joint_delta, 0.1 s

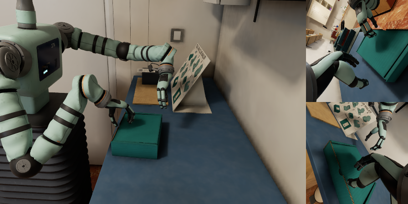R joints 18 23 -18 139 59 -116 54, 400 -134 946, 14 4 -99, 89 42 14, 37, tips 13 15 104, 18 64 105, 3 65 106. L joints 77 23 -50 66 115 -81 -34, 557 -50 993, 19 -7 -98, 21 98 -3, 50, tips 13 -8 104, 17 -71 105, 3 -71 105. Torso joints 268. Base. Camera 532 -883 1382, -2 91 -42, 100 4 2

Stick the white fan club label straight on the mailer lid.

R544547552459644484450499t500500500i500499500m500500500 L499575487562586419485495t500496500i500503500m500501500 B500500500
